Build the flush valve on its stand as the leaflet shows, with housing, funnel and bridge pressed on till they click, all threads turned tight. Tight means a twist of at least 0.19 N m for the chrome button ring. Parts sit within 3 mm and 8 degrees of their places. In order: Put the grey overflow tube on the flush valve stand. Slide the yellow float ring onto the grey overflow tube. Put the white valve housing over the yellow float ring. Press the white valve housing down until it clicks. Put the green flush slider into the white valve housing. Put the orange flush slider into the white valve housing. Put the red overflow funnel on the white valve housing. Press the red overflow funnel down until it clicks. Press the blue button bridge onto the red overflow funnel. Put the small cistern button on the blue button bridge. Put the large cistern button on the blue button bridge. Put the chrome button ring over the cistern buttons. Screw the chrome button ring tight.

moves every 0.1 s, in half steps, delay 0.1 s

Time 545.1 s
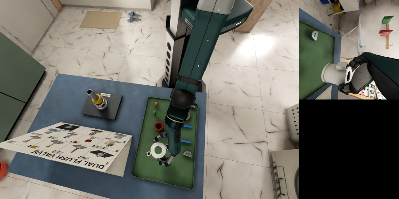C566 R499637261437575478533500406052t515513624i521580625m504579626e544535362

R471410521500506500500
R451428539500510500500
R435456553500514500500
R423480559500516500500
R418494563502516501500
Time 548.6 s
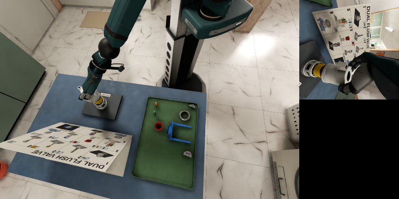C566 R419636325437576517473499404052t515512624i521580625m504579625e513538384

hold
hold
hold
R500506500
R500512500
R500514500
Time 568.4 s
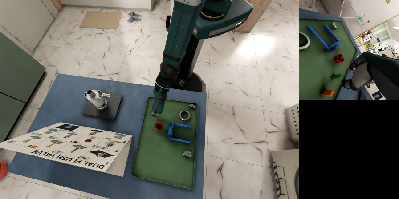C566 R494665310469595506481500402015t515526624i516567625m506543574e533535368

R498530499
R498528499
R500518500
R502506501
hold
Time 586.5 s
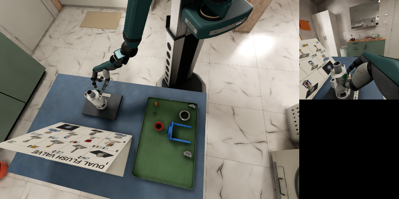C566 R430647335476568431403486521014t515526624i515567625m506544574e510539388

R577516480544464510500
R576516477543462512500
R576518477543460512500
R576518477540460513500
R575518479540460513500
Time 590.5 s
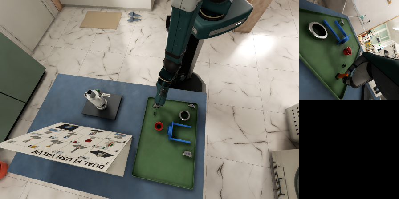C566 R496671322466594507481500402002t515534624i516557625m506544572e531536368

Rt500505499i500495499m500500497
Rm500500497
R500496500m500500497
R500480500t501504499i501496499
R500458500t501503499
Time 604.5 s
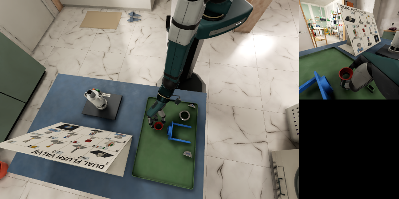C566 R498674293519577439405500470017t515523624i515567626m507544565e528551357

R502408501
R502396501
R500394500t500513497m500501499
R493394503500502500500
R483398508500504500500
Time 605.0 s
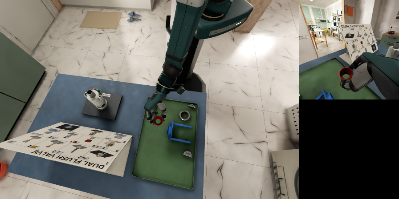C566 R497646293518577439404500471017t515523624i515567626m507545563e536530371

R456418518500508500500
R429440529500514500500
R412468537500518500500
R404490541500520500500
R400498543500520500500
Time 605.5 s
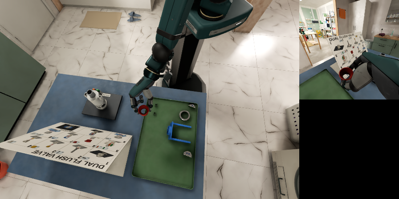C566 R478633301510577437401500484017t514524624i515567626m507545563e535524382

R399500545502520501500
R398500547502518501500
R398500547500518500500
R399500545500518500500
R398500547500518500500
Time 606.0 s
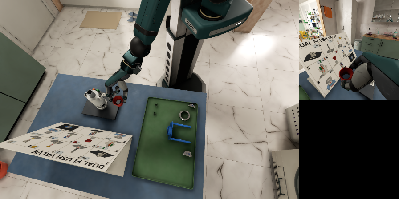C566 R451633312500577436400500501017t514524624i515567626m507545563e525528385

R398500547499518502500
R399500545499516502500
R401500546502514501500
R406502545502514501500
R428508535500512500500
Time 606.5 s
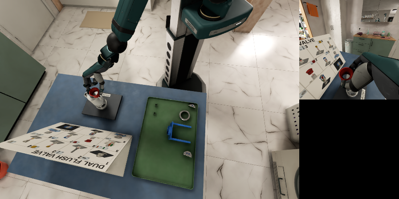C566 R425633323490577437401500515017t514524624i515567626m507545563e514535388

R451512525500508500500
R475508515
R491502506
hold
R499500502499500502500
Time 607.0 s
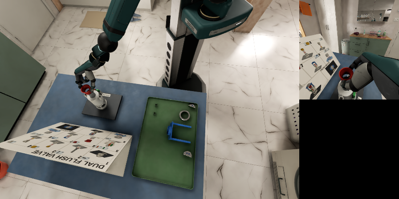C566 R418635326488577438402500519017t514524624i515567626m507545563e511538389

hold
hold
R503506499502498501500
R502514497503498499500
R501518498503498499500
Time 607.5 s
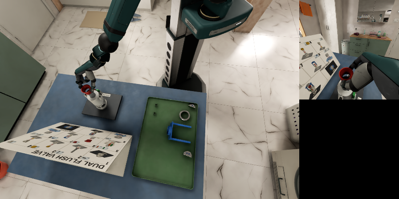C566 R418636326488578438402499518017t514524624i515567626m507545563e510539388

R500518500
hold
Rt502513497
R500500500
hold
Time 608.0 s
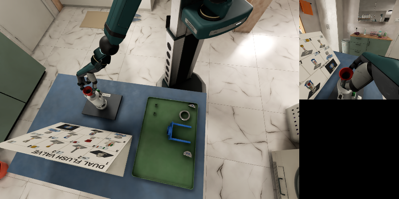C566 R418639326488578439402499518017t515524624i515567626m507545563e509540388

hold
R500504500
R500508500t501510498i501490497
Rt500503499i500497499
Rt499499500i500501500
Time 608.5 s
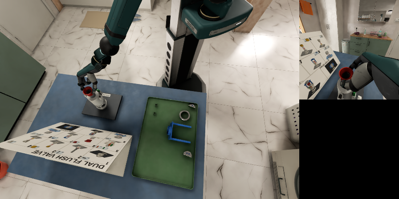C566 R418639326488578439402499518018t516523624i515567625m507545563e509540388

Rt499497500i500503500
Rt499495500i500505500
Rt499488500i500515500m500499505
Rt500490500i500512500m500498507
Rt500496500i500507500m500498508
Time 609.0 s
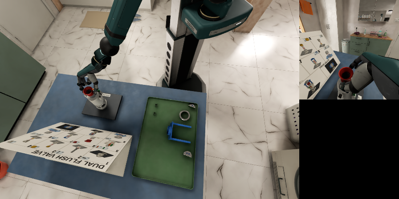C566 R418640326488578439402499518034t515512624i515580626m507544567e509541387

Rm500500506
Rm500501504
R500498500
R500484500
R500470500m500500501
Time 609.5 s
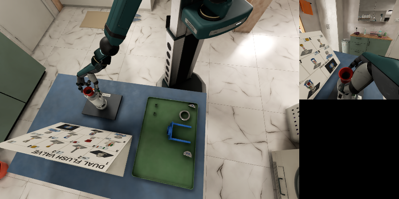C566 R418638326488578439402499518035t515513624i515581626m507544573e509540388

R502466501
R500466500t500506500i500494500
R499478497509494501500t500512500i500488500
R499490497518486502500i500488500
R499496494528478505500t500510500i500494500
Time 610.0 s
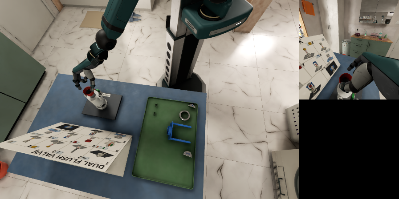C566 R418632326490582443401497513020t515522624i515571626m507544574e512536389

R499496494534470506500t500502500i500494500
R499496494537466506500t500502500
R499496494537464506500t500499500i500498500
R500496493537462506500t501505499i501495498m500500499
R500496493537462503500t500503500i500499500m499500500
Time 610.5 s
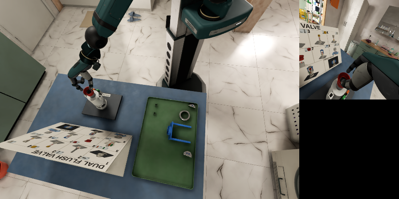C566 R418632326499596473403493479013t515526624i515565625m507544574e511538388

R500498493534462504500t500504499i500495499
R500498493531464504500t501507498i501492498m500500497
R501498496525470502500t500500501i500501500m500500501
R502498497518476502500m500500501
R501500498509488501500t499496501
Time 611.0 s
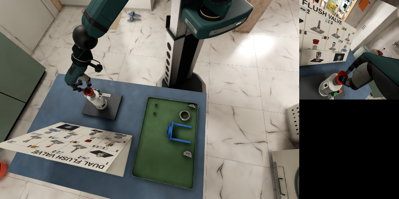C566 R418631326500600499414499450008t515530624i516563625m506543574e510541385

R501500498503496499500
hold
R500502500500500500500
R500510500
R500518500
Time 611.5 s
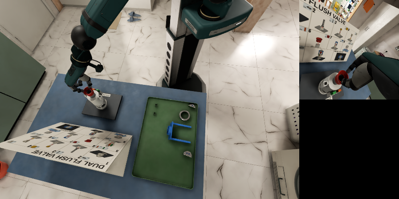C566 R418632326500600500415500448011t515528624i516564625m506544574e509542385

R500522500
R502522501
R502532501i499502501
R500538500
R500538500
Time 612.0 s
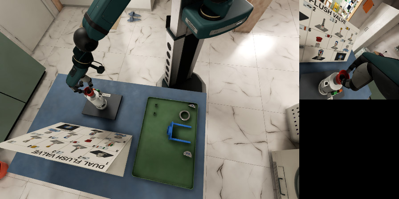C566 R418633325499600499415499448011t515527624i515563625m506544574e509543385

Rt501505499i500498499m500500499
Rt501509498i501494498m500500497
hold
R499534502t502513497i502490497m500500497
R496516499m500500497
R498498496t502509499
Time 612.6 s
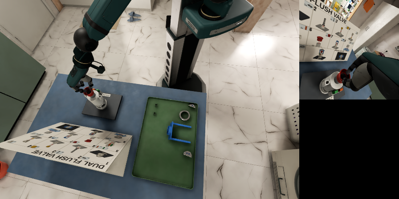C566 R419634326500600500415500448003t514532622i517556622m506544571e509543385

R516494487501496498500t501502500i499505501m500500499
R540496477505492496500t500487502i498518503m500500502
R567510466508486491500t499476503i498525504m500499504
R583526457511484488500t500479502i499521502
R589536452513482485500m500500502
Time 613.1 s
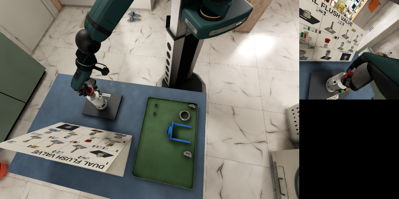C566 R429635320506600505419508442023t515521624i515574625m506543572e513540381

R590536450513482485500t500495500m500501502
R593536449513482485500
R593536449513480487500
R593536449513480487500
R594536450515480486500
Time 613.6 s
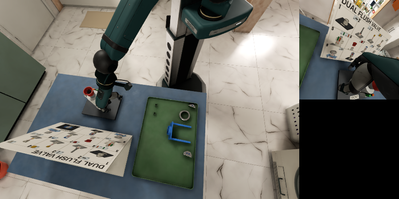C566 R454645308516597520433525430035t515512624i515581625m506544574e519543372

R593536449513480487500
R593536449515478489500
R595536449515478489500
R594538450515478489500
R593538449517478490500
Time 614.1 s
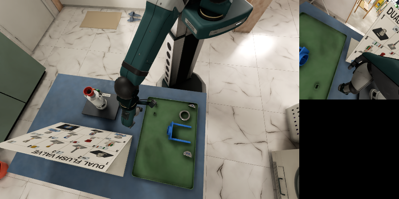C566 R479654295521591537451542423035t515512624i515581625m506544574e525550360

R593536449517478490500
R594536450516478491500
R589536454514480493500
R575530461512484493500
R555522472511488495500
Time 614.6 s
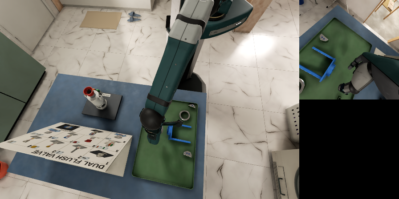C566 R504664283519582554471557423035t515512624i515581625m506544574e534564348

R529512486507492497500
R509504497
hold
hold
R501510506
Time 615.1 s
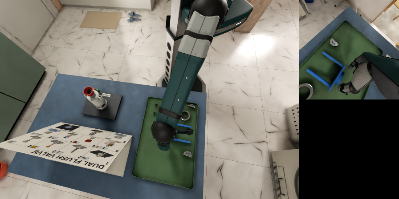C566 R509666281518580558476560424035t515512624i515581625m506544574e535567346

R503520514
R505524518
R506526519
R506526519
R505524518
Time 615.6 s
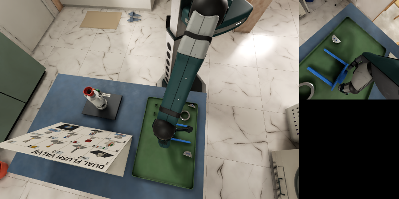C566 R510672284518580558476561424035t515512624i515581625m506544574e535566346

R502514511500502500500
hold
hold
Rt500507500i500495500
hold
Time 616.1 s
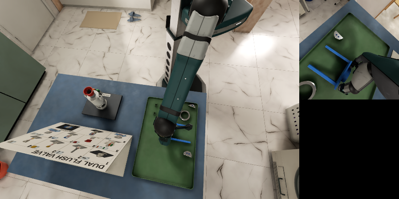C566 R511674286519580557475560424033t515514625i515580625m506544574e535566347

Ri500495500
Rt500504500i500496500
Rt500501500i500499500
Rt500505499i500495499m500500498
Rt500506499i500494499m500500497
Rt500507499i500493499m500500497
Rm500500497
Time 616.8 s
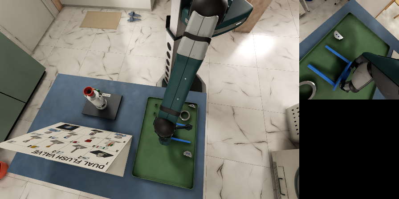C566 R511674286519580558475561424026t515519624i515576625m506544572e535566347

Rm500500497
Rm500500497
R500498500i501494500m500500497
R502482501500504500500
R501466503500510500500m500500497
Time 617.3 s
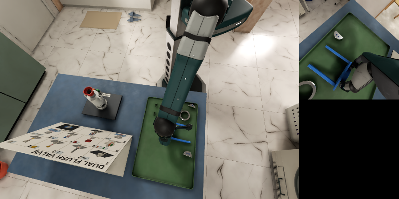C566 R511673286519580557475561425026t515519624i515576625m506544567e535565347

R499472509500534500500
R499490516500560500500
R501498520500574500500
R501500523500580500500
R502498526500580500500
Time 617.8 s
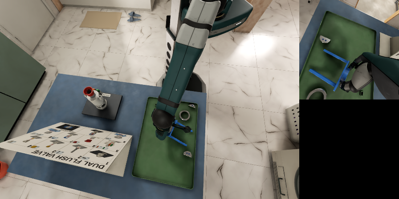C566 R512669290546580539439560448026t515519624i515576626m506544565e534557351

R503500524500578500500
R504506519500562500500
R504512512500542500500
R503520507500522500500
R499526502500508500500t500505499i500495499
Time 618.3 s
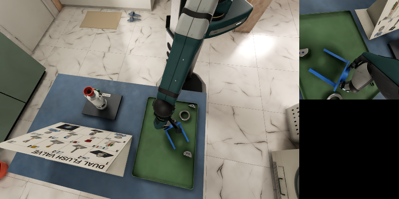C566 R513672293559580512422560483026t515519624i515576626m506544565e534553353

R500518500t500502500i500498500
R500506500t500499500i500501500
Rt500497500i500503500
Rt500495500i500505500
Rt500493500i500506500m500500504
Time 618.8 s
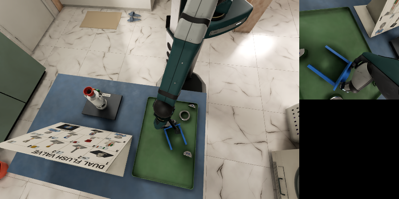C566 R513674293559580512422560484030t515516624i515579625m506544565e534554353

Rt500495500i500503500m500500506
Ri500503500m500500506
Ri500503500m500500505
hold
R498498499m500500502
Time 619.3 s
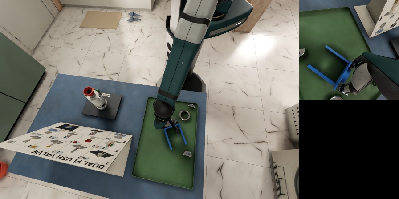C566 R513674293559580512422560484035t514511624i515580625m506544573e534554353

R489486498500502500500i500504500
R478472497500504500500t500501500m500500501
R472462498496506502500i500499500
R474462499492506504500t501501500
R488478507478506511500
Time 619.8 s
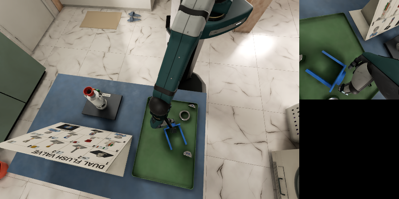C566 R508667292558581507420558485036t515512624i515582625m506544574e532550356

R503494517462508520500i500499500
R510500524453508523500
R511502527449508526500
R511506527446510526500
R511506527447510524500
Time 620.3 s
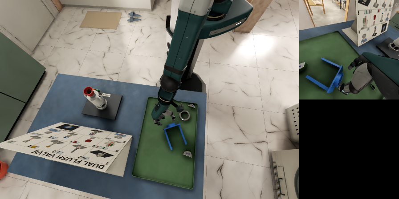C566 R509667297539586467409530472035t515512624i515582626m506544574e536538363

R512506525447508524500
R511508522448508523500
R509508518456506518500
R507508512467504514500
R504504505481502506500
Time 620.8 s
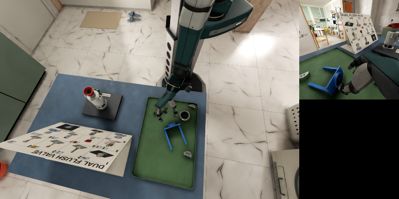C566 R511668301521571432404501471035t515512624i515582626m506544574e533545359

R502502501
hold
hold
hold
hold
R501510491496500499500
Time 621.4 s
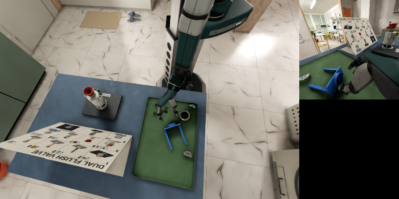C566 R511668301520569430404500471035t515512624i515582626m506544574e533547358

R504520483493500500500
R506524480496498499500
R506524477
R509522477500496500500
R507518478
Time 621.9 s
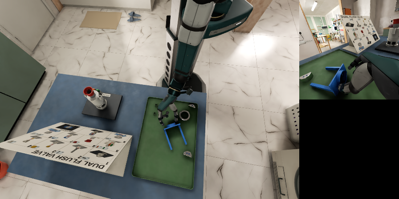C566 R513674296522566429405499470035t515512624i515582626m506544574e533554353

R503512488500498500500
R501504496
hold
Rt500504500i500495500
hold
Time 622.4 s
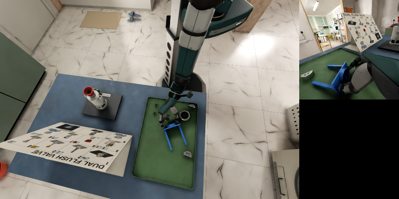C566 R513675294523566429405499469034t515513624i515581626m506544574e533556352

Rt500504500i500495500
Rt500504500i500495500
Rt500504500i500495500
Rt500504500i500494500
Rt500502499i500497499
Rt500506499i501493499m500500497
Ri501494499
Rt500508499i501493499m500500497
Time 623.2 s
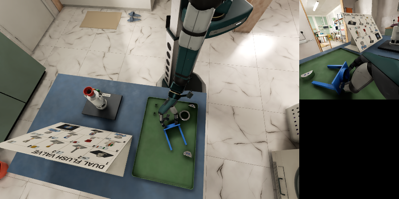C566 R513675294523566429405499469027t515517624i515574625m506544573e533556352

Rm500500497
Rm500500497
Rm500500497
R500496500
R501478498m500500497
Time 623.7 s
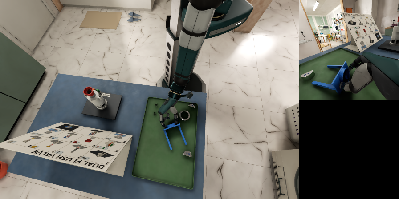C566 R513675294523566429405499469026t515517624i515574625m506544568e533555352

R502456497
R505430493500498500500
R507410490501496503500t501507499m500501498
R509402487507488512500
R512408482513480523500
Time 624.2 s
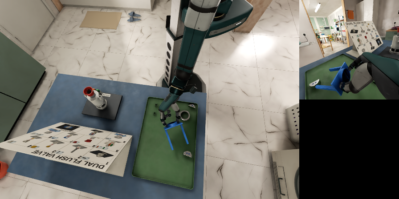C566 R514656292523569431406496465027t515517624i515574625m506545565e539538361

R512434482520472535500
R513462485522466542500
R511482483523464545500
R510492485523464545500
R512496486522464546500
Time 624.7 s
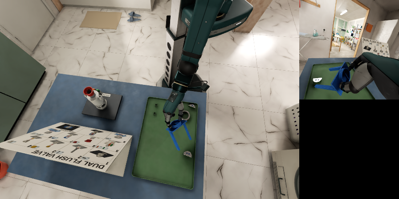C566 R517646289511587452428474436027t515517624i515574625m506545564e544529368

R513496487520462545500
R513498487520462545500
R512498486520462545500
R512500489521462543500
R514500490520462545500
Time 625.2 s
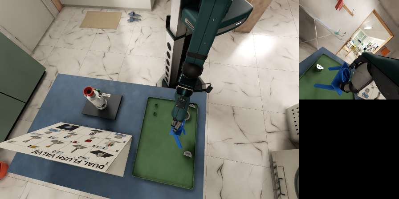C566 R519646286485594470469467411027t515517624i515574625m506545564e547528368

R514500490518462544500
R514500490518462544500
R513502492518462544500
R513502492517460546500
R513504492517460546500
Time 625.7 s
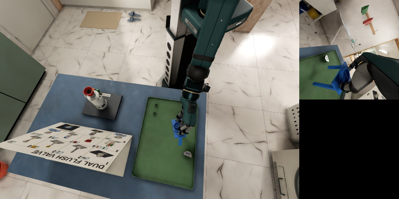C566 R521646284455586475516480403027t515517624i515574625m506545564e550529367

R513508492516462545500
R514512490513466538500
R513516487510474528500
R511520488506484516500
R510524490503492507500
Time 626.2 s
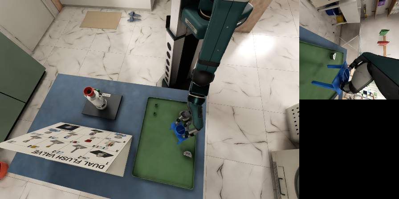C566 R523649281438572469545500411027t515518624i515574625m506545564e552532363

R509526494
R509524501
R514518519500498500500
R521516533501498498500t503507499
R524516529505504489500
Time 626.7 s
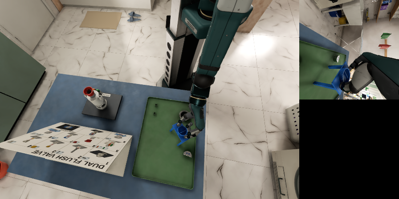C566 R527654283438572467547500412026t516519624i514576625m506545564e552534360

R522516517512510479500t501504500
R519512501516522465500
R518506488518532456500
R516508480514538454500t500507499
R514510476512542455500
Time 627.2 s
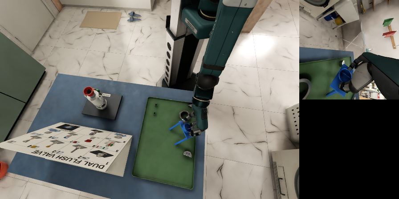C566 R533657284460591488526499403027t516516624i515573625m506545564e554533361

R509512472508544457500
R505516472505544460500
R501514474503538468500
R501508481500528478500
R501502491499514487500
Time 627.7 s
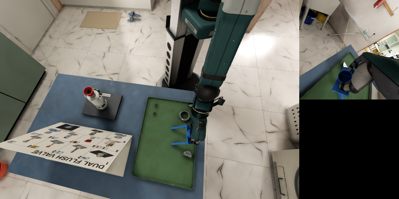C566 R536660278490599501490500400027t516517624i515573625m506545564e553537357

hold
R498500499500500500500
hold
R500496500t500510499i500493499
R500480500t501515498i501488498
R500458500t501517497i502485497
